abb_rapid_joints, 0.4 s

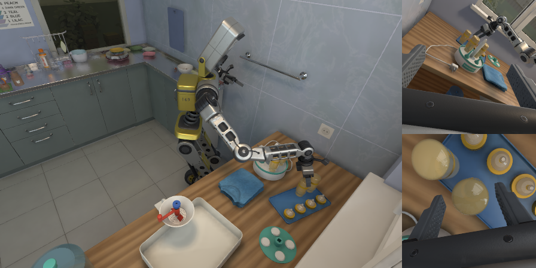R joints 50 41 -34 66 -133 80 14, 595 -396 131, 34 -4 -94, -12 -99 0, 67. L joints -20 11 66 131 -60 97 -28, 251 307 305, 62 -78 -7, -70 -60 40, 110. Torso joints 393. Base. Camera 74 -1165 988, -4 78 -62, 100 7 3
T_ROB_R: MoveAbsJ [49.9,40.9,-34.0,66.4,-132.7,80.3,14.0], vmax, fine, tool0;
T_ROB_R: g_MoveTo 67.0;
T_ROB_L: MoveAbsJ [-19.7,11.1,65.6,131.3,-60.1,96.9,-27.6], vmax, fine, tool0;
T_ROB_L: g_MoveTo 110.0;
Set_torso [393.4];
Set_base [0.0,0.0,0.0];

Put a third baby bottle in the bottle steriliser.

T_ROB_R: MoveAbsJ [48.1,39.9,-34.7,64.0,-133.3,76.6,13.3], vmax, fine, tool0;
Set_base [-0.1,0.0,0.0];
